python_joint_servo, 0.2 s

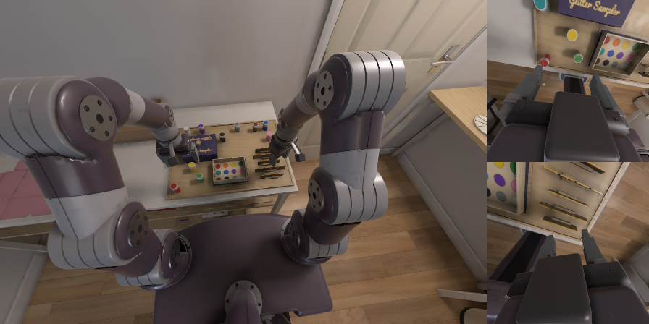R joints 2 12 18 121 0 29 -32, 367 -200 139, 0 0 -100, 50 -87 0, 52. L joints -4 9 16 116 0 39 4, 379 166 183, 0 0 -100, 0 -100 0, 94. Torso joints 705. Base. Camera 9 -9 746, 51 -7 -86, -13 -99 0
right.servo_j([0.034, 0.216, 0.315, 2.107, -0.003, 0.501, -0.552])
right.gripper.move(0.052)
left.servo_j([-0.070, 0.151, 0.280, 2.029, 0.001, 0.683, 0.070])
left.gripper.move(0.094)
torso.move(0.705)
base.move(0.000, 0.000, 0.000)

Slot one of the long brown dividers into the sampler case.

right.servo_j([0.017, 0.254, 0.330, 2.081, -0.002, 0.475, -0.885])
right.gripper.move(0.019)
